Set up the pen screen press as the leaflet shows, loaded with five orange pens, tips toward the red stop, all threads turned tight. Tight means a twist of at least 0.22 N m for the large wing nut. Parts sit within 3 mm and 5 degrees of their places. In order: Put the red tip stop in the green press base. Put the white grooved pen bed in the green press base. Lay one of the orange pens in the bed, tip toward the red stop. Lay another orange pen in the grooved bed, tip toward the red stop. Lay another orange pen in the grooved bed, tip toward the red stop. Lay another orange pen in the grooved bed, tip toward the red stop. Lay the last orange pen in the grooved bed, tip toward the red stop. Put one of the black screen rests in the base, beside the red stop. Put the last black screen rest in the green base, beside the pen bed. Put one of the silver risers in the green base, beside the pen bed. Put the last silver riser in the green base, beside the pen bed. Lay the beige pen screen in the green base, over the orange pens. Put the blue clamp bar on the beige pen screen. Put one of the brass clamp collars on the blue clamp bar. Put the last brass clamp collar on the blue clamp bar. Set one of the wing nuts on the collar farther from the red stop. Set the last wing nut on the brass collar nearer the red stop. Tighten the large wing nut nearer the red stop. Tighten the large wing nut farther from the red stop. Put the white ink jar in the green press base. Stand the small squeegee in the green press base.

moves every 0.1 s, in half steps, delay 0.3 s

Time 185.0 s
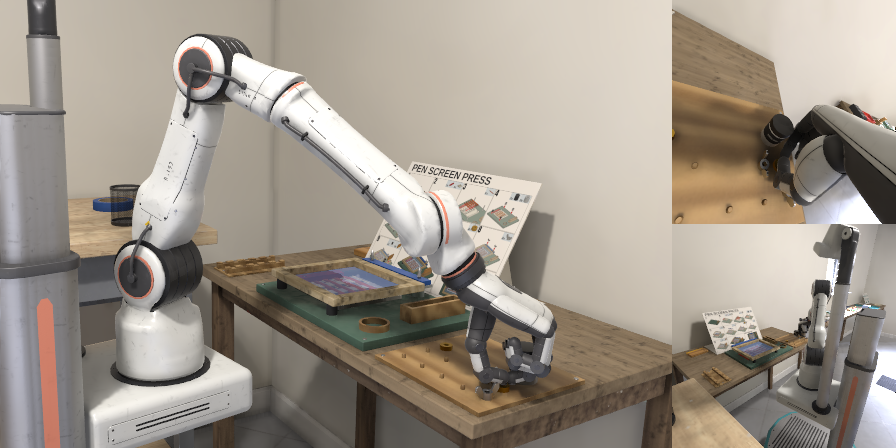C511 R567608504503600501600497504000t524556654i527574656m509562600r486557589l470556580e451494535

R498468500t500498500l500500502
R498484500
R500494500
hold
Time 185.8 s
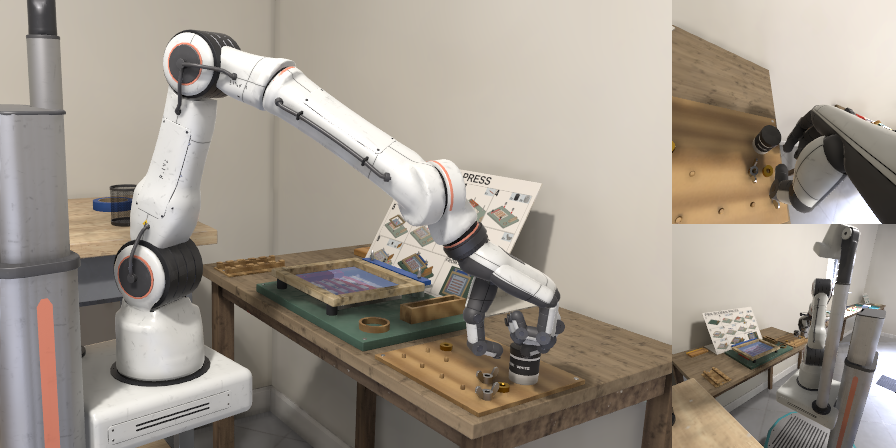C511 R567598504503600501600497504012t524543655i525591656m508562606r486557594l470556585e447493537

R490534501500498500500
R490544501
R492540501
R494524502
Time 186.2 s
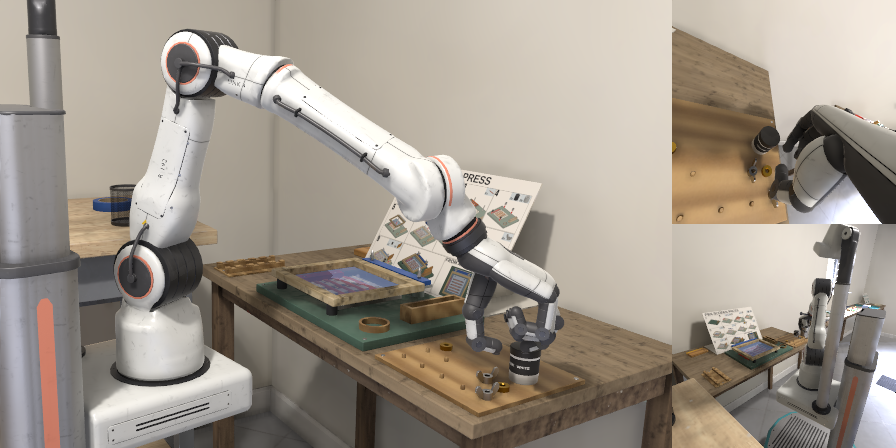C511 R567597504503600501600497504012t524543655i525591656m508562606r486557594l470556585e447492537

hold
R500496500498500500500
hold
hold
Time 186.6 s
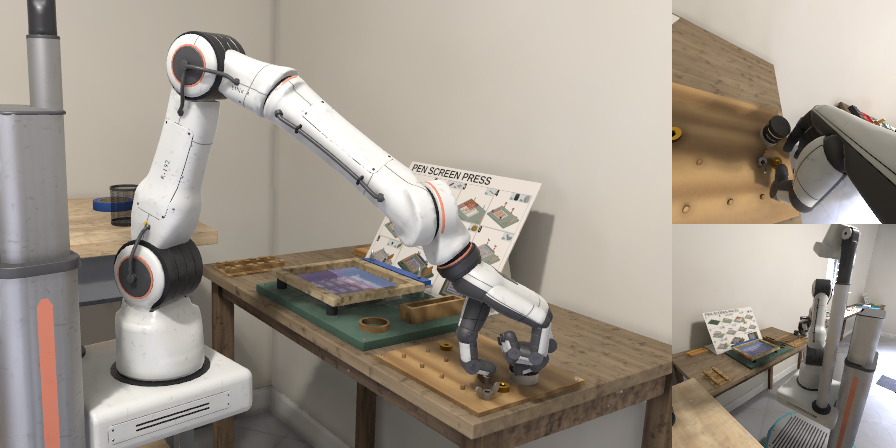C511 R565605504502600501600498505012t524543655i525591656m508562606r486557594l470556585e449493536

R498508500
R498516500
R500516500
R500510500
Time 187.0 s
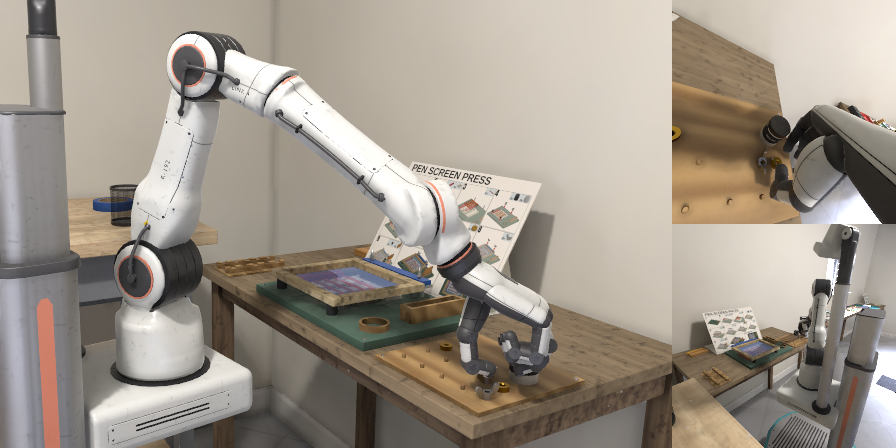C511 R565605504502600500600498505012t524543655i525591656m508562606r486557594l470556585e449493536

R498508500
R498506500
hold
hold
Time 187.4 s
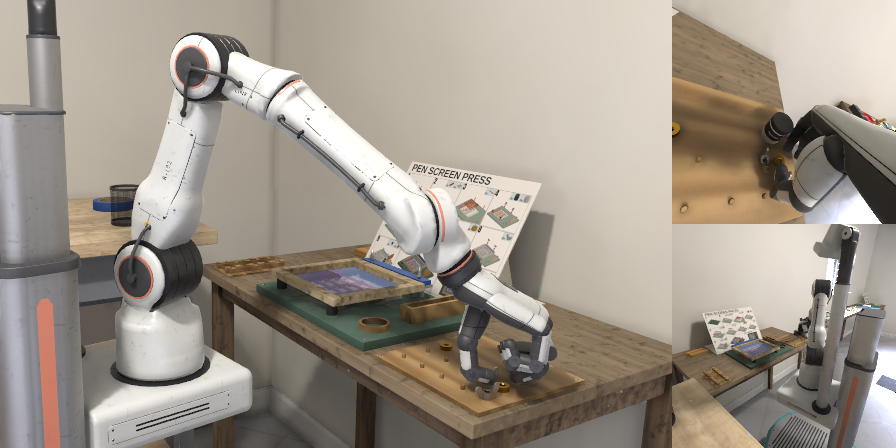C511 R565608504502600500600498505012t524543655i525591656m508562606r486557594l470556585e450494535

Rt500504500i500497500
Rt500507500i500495500
Rt500506500
Ri500495500
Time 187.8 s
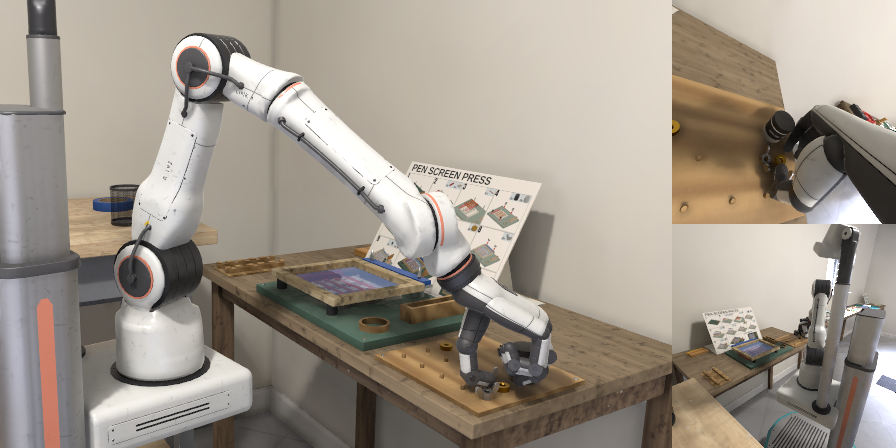C511 R565609503502600500600498505012t524543655i525591656m508562606r486557594l470556585e451494535

Ri501495500
Rt500501500i501495500
Rt500502500i501494500
Rt500499499i500499499
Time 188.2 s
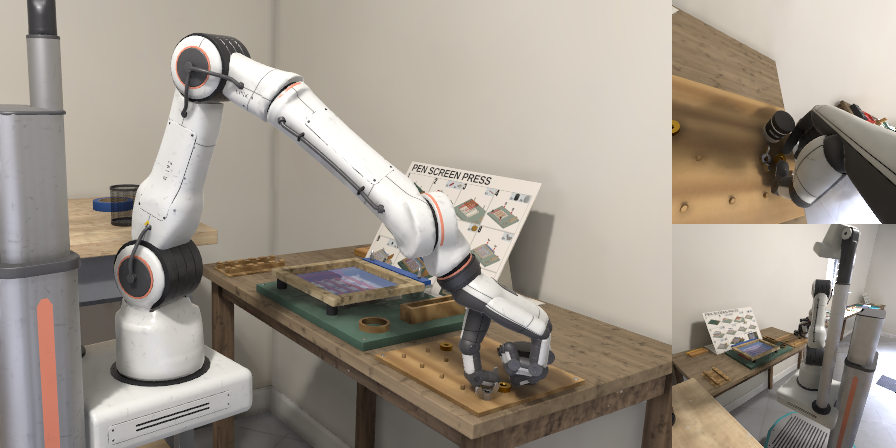C511 R565609503502600500600498505003t524549655i525586657m508561605r486557594l470556585e451494535

R498500502t500502498i500497498m500500498r499500498l500500498
Rt500503497i500497497m501500495r500500496l501500496
Rt500504498i500496498r500500496l501501496
Rm500500495r500500496l501501496
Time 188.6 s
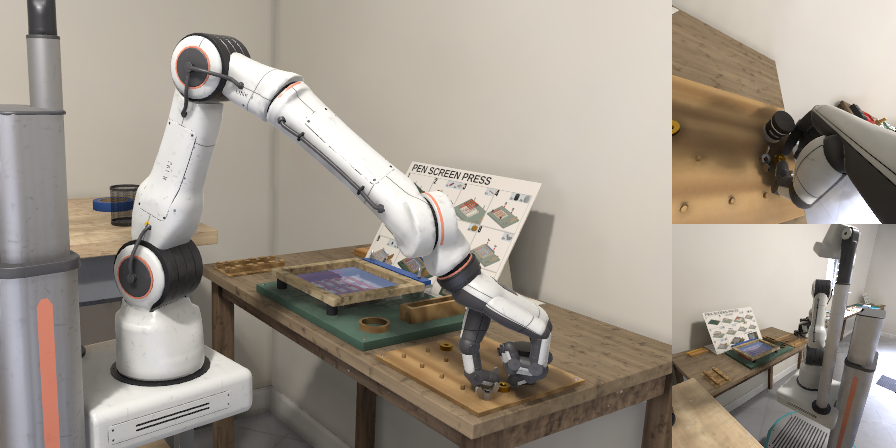C511 R565609503502600500600498505002t524549655i526583657m508561605r486557594l470556585e451494535

Rt501504499m500500495r500500496l501501496
Rr500500496
Rm500500496r500501496l500501497
Rm500500496r500501497l500501497
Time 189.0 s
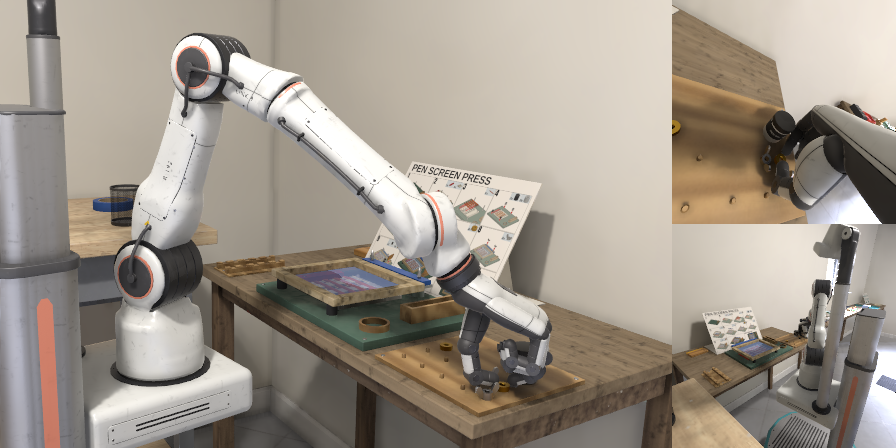C511 R565609504502600500600498505002t524549654i525583657m509562599r486557588l470557580e451494535

R500494500
R500490500m500501497r499502498l500501498
R498484500
R498478502
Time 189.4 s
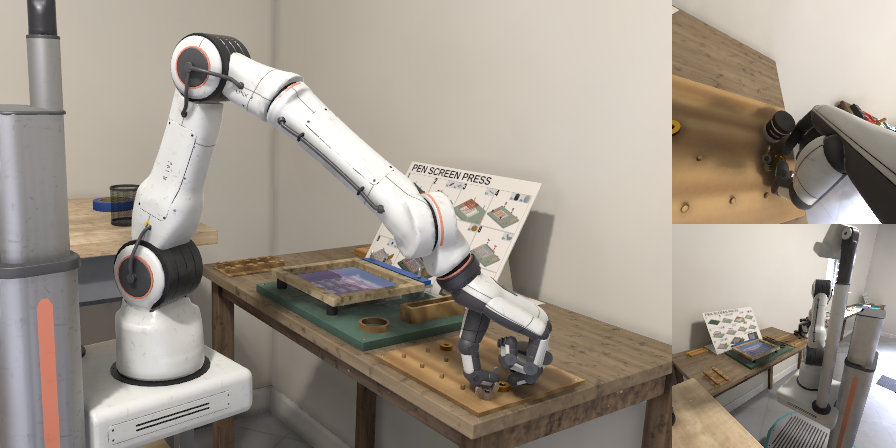C511 R565609504502600500600498505002t524549655i525583657m509562594r486558584l470558576e451494535

R498464504500502500500r500501499
R495450512
R487444539500506500500
R479448570500510500500
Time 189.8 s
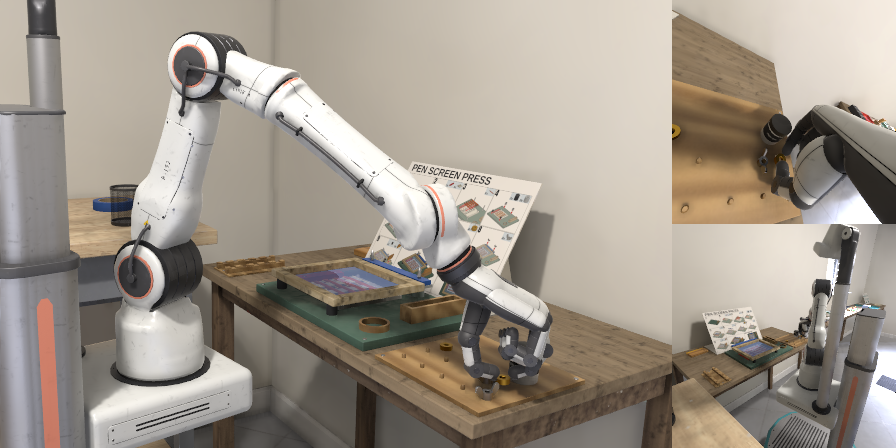C511 R565606504502600500600498505003t524549655i525583657m509563592r486559582l469559574e449493536

R473458590500514500500
R469468597500514502500
R469474601500514502500
R471478600500514502500
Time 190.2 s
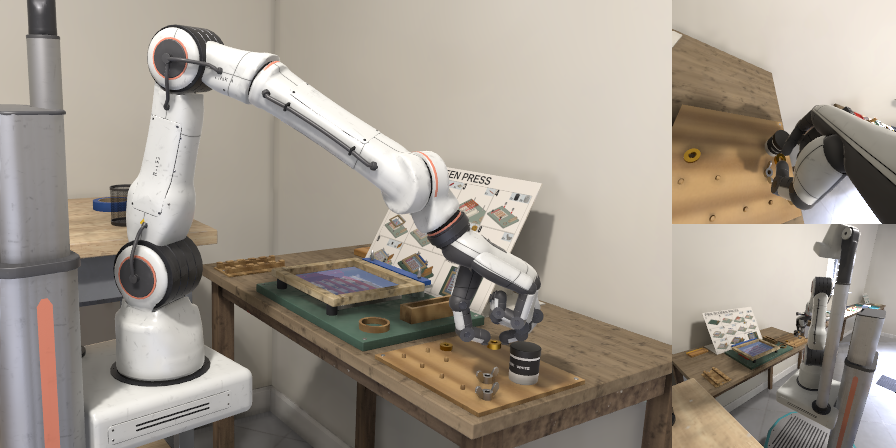C511 R562594514503600500600497499003t524549655i525583657m509563592r486560582l469559574e440491542

R471484596502516500500
R471486596502516500500
R469486601502514502500
R470488605502516502500
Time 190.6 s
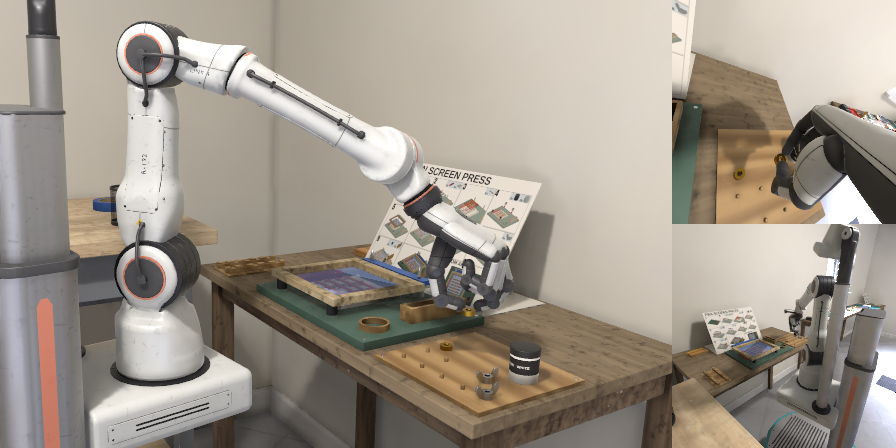C511 R556589536502600499599498488003t524549655i525583657m509563592r486560582l469559574e427489547

R470490603502516502500
R470492603502514502500
R470494603502514502500
R470496603502516504500
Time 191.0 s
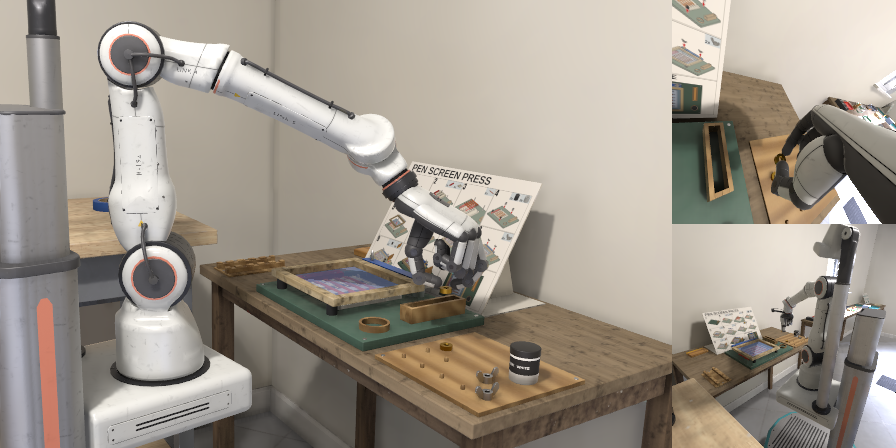C511 R550587555503600499597497477003t524549655i525583657m509563592r486560582l469559574e418490547

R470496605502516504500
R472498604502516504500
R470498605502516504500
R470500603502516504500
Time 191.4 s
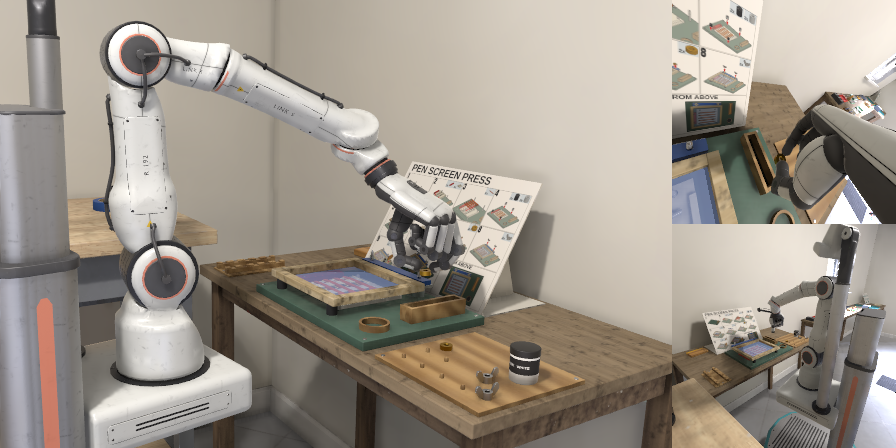C511 R543585580503600499593497464003t524549655i525583657m509563592r486560582l469559574e419490545

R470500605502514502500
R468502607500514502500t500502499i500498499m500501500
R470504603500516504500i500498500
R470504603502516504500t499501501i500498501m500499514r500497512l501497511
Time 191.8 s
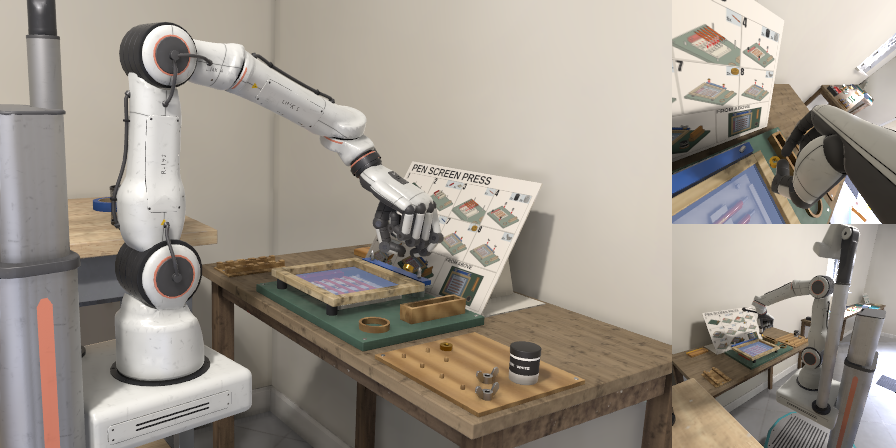C511 R537584599503600499589497455000t525551654i526581656m509563592r486560582l469559574e427489549

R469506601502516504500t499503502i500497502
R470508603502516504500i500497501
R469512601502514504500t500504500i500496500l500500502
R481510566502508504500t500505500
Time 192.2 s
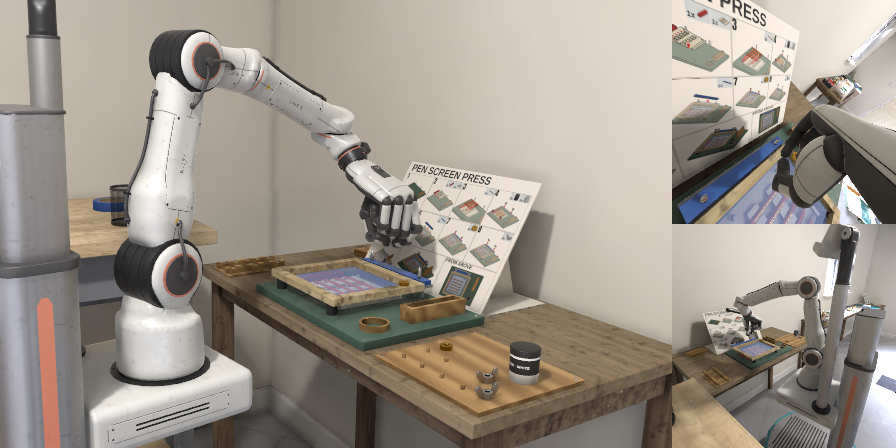C511 R530584625503600498582497443000t525553654i526578656m509562599r486557588l470556580e436491561

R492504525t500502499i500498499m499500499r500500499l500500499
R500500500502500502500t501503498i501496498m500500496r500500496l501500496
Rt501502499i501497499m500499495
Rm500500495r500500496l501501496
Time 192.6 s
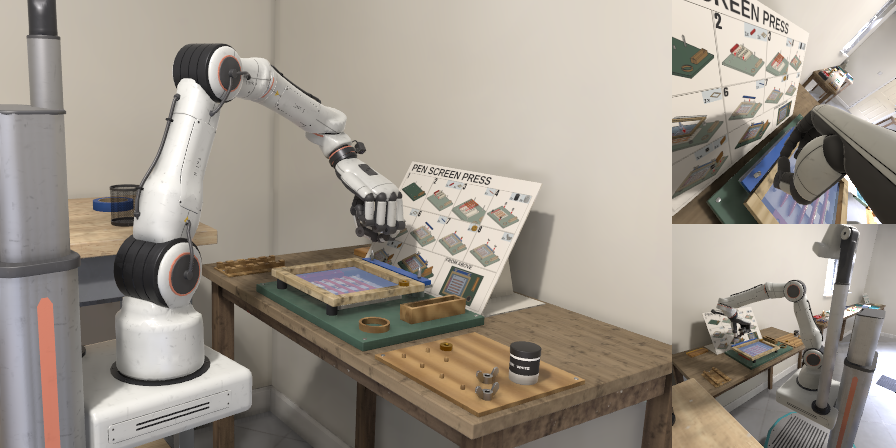C511 R524586643502600498577497436000t524557655i526576657m509561605r486557594l470556585e443496576

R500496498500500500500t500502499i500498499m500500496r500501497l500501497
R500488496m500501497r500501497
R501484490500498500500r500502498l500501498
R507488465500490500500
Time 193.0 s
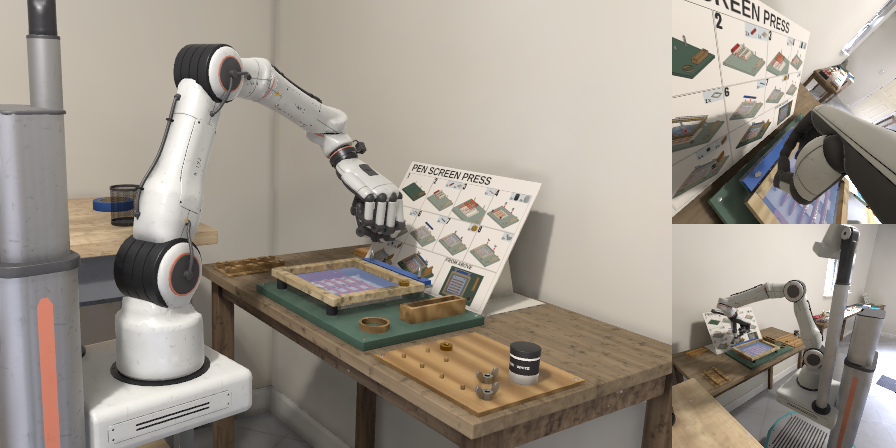C511 R524586643501600498577498436000t525557655i527575657m509561600r486557590l470556581e443496576

R515496439500480500500
R522506416502474500500t500502499r499500499
R525514404502470500500t500501499i500499499
R527520402500470500500t500497500i500503500m500500501r500500501l501499501
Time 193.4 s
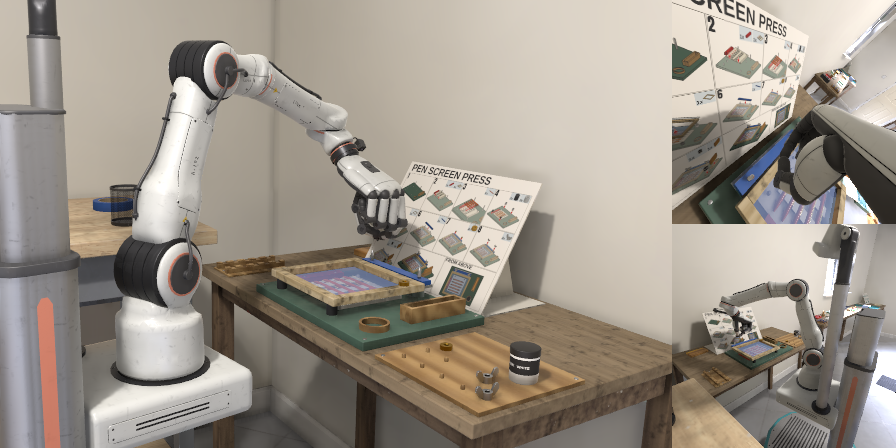C511 R526584638501600498580498440000t524557654i527575657m509562597r486558586l470557578e442494573

R527522402500470498500t500490501i499511500m500499504r500498504l500499502
R525524404500470498500t500486500i498515500m500498506r500499507
R522522412500474498500t500488500i498513500r500499506l500499502
R517516433500480498500m500500503r500500503l500500502
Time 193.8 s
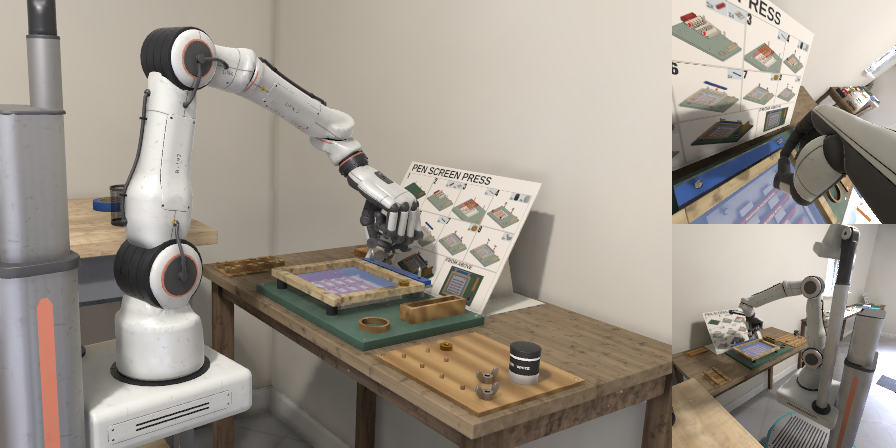C511 R532588618501600499592499460000t524556654i526576656m509562598r486558587l470557578e434490557

R513510455500488498500t500498500m499501502r500500502l500500502
R506504477500494498500l501500502
Rm500501502l501500502
Rm500501501l501500502
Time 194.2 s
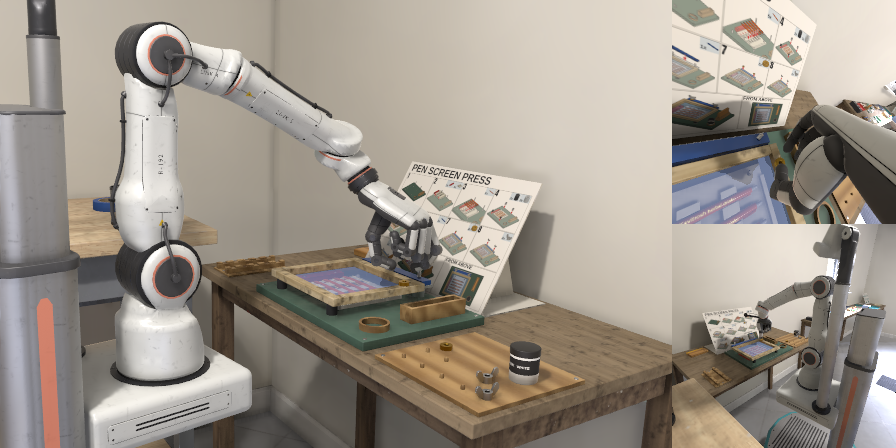C511 R535592603501600500597499476012t524543655i525591656m509560603r486557593l469556581e426489548

Rl500499502
hold
hold
R500500498
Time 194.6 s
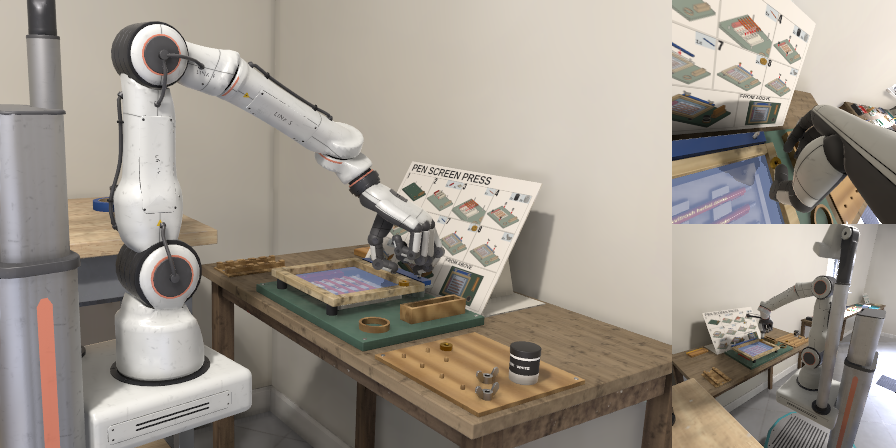C511 R536593600502600500598498479013t524542655i524592656m509562605r486557594l470556584e424489547

hold
hold
R500500498
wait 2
R500508500
R498516502
R498516502498500502500
R500510500
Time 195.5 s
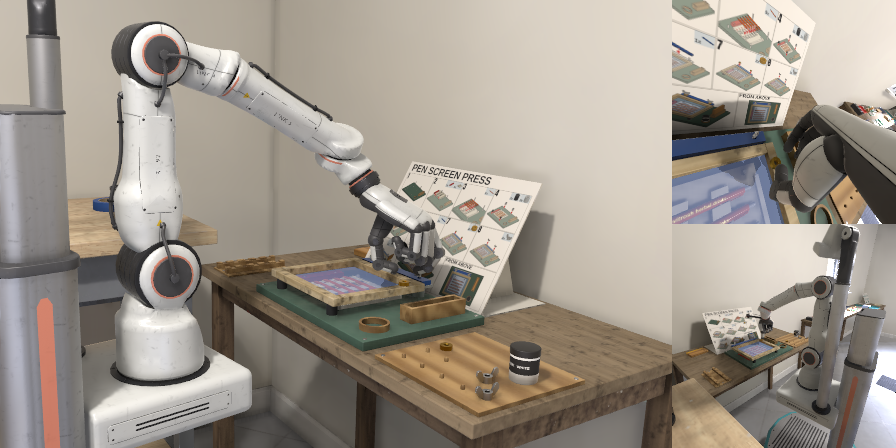C511 R536593600502600500598498478013t524542655i524592656m509562605r486557594l469555585e424489547

R500508498500500500500
R500506498
hold
hold
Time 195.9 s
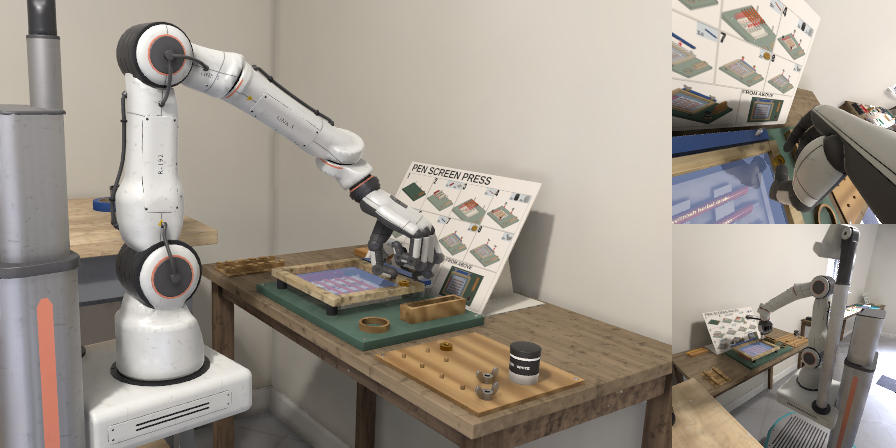C511 R536596600501600499598499479013t524542655i524592656m509562605r486557594l469555585e426489548

Rt500503500i500498500
Rt500505500i500496500
hold
Rt500503500i500496500
Rt500502500i500496500
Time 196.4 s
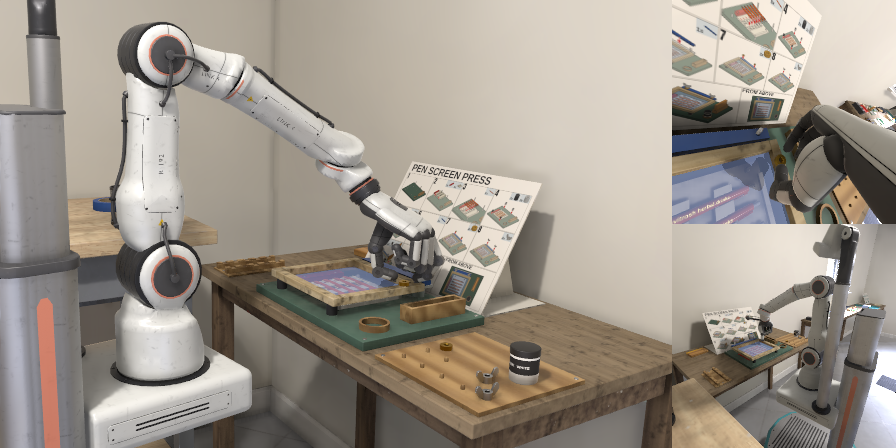C511 R536597600501600499598499478013t524543655i524591657m509562605r486557594l469555585e426489548

Ri500496500
Rt500502500i501495500
Rt500503500i501495500
Rt500503500i501495500
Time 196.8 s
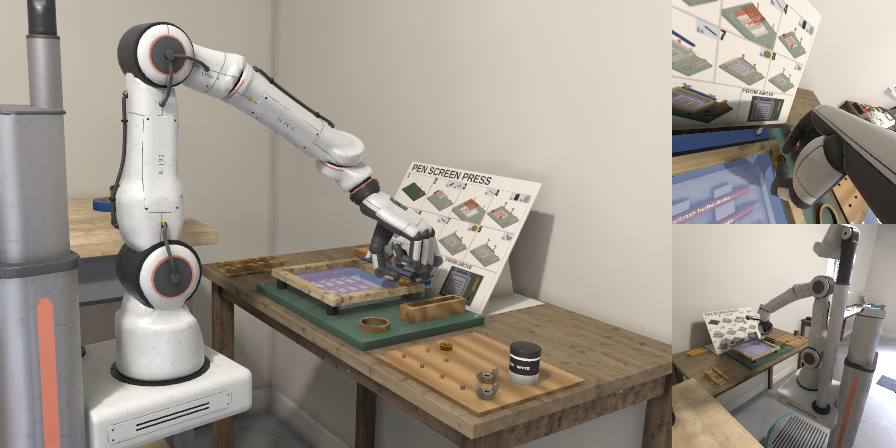C511 R536597600501600499598499478005t524548655i525587657m509562605r486557594l469555585e426489548

Rt500503500i500495500
Rt500503500i500495500
Rt500504500i500495500
Rt500504500i500500499
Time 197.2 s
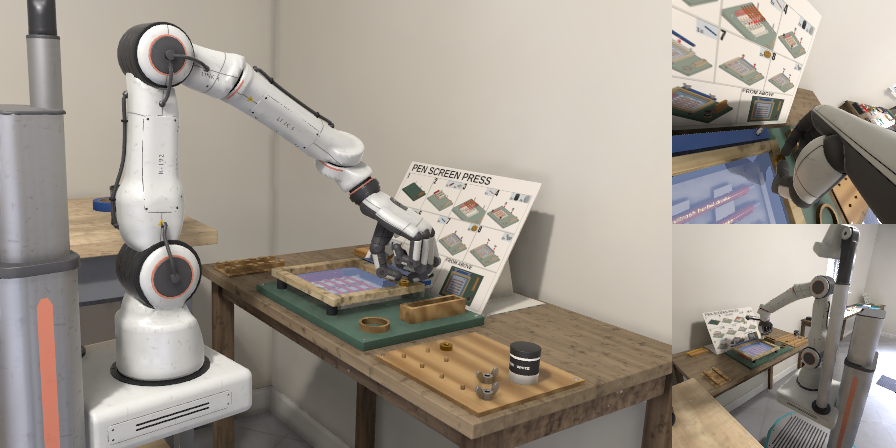C511 R536597600501600499598499478000t524550655i526582657m509562605r486557594l469555585e426489548

Rt500504500i500500499
Rt500504500i500501499
Rt500504500
Rt500500499i500498499r500501499
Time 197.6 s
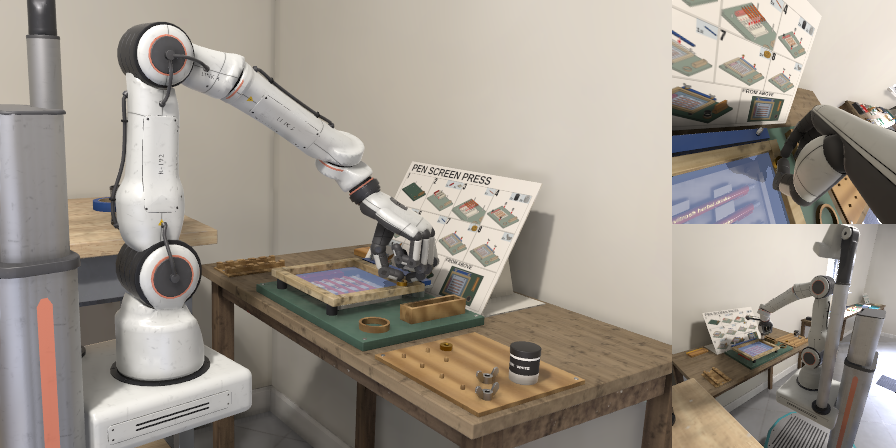C511 R536597600501600499598499478000t524555655i526578657m509562605r486557594l469555585e426489548

Rt501502498i501495498m500500496r500500496l501501497
Rl501501496
Rm500500495r500500496
Rt500502499m500500495r500500496l501501496
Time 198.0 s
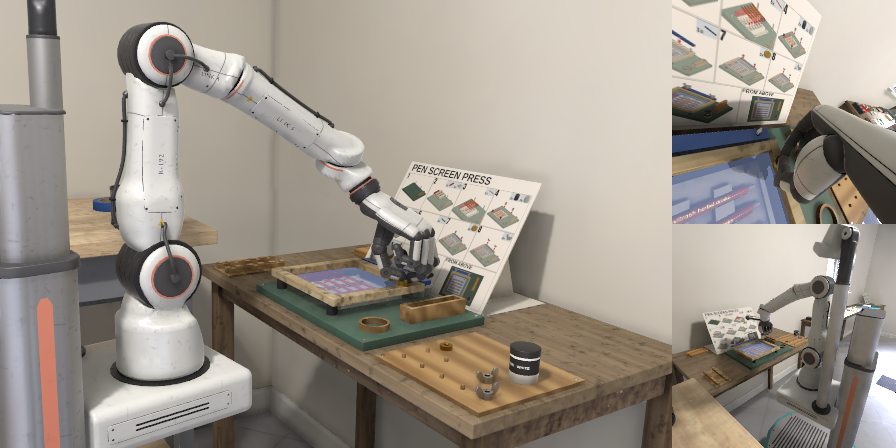C511 R536597600501600499598499478000t524558654i526578656m509562605r486557594l469555585e426489548

Rr500500496
Rm500500496r500501496l501501497
R500496498m500500497r500500497l500500498
R500484498t500498500i500501500m500500499r499500500l501500500
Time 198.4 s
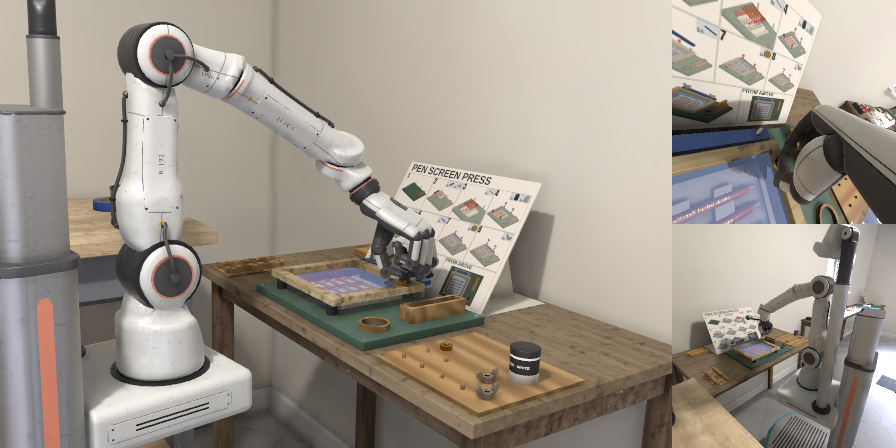C511 R536597600501600499598499478000t525558654i527576656m509562599r486557588l470557579e426489548

R498472498t500497501i499502501m500500503r500500503l501498503
R498478500t500490502i499509501m500501506r500500503l500499506
Rt500486501i498514500m500501506r500500503
Rm500501505r500500503l500500504
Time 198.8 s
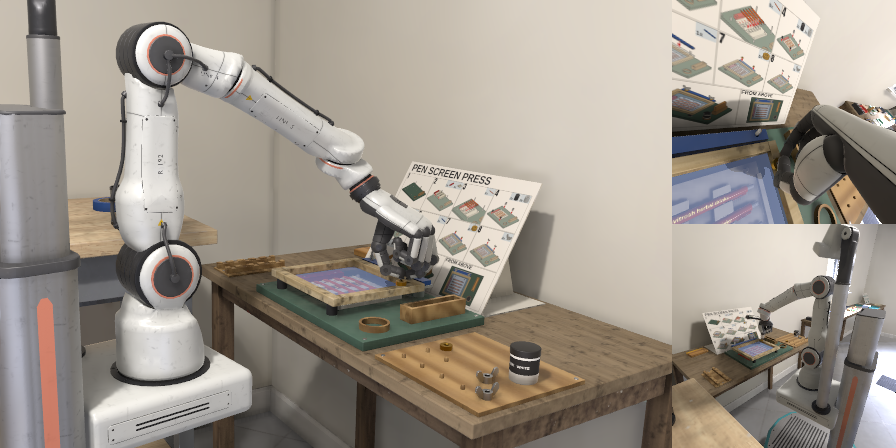C511 R536596600501600499598499479000t525558654i527576656m509562596r486557585l470557577e426489548

Ri499506500r500500503
R500498498m500500502r500500503
Rm500499502r500500503l500500501
hold
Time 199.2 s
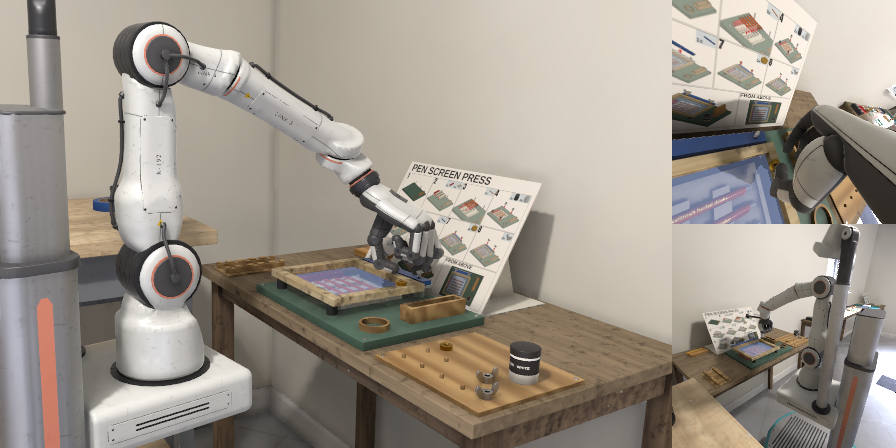C511 R536593600501600499598499479011t525544655i525590656m509563603r486557590l470556583e425489547

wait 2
R494510502
R490518503
R492518503502500498500
R496512500
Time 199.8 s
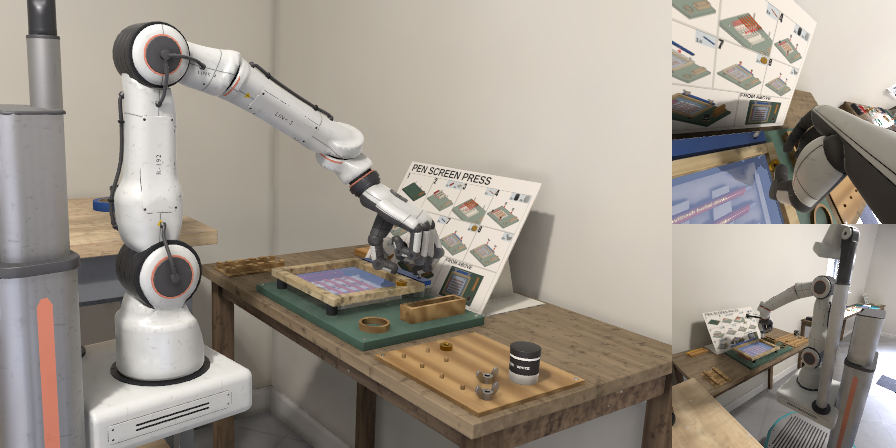C511 R536593600501600499598499478012t524542655i525590656m509562605r486557594l469555585e425489547

R498508498500500500500
R500506500
hold
hold
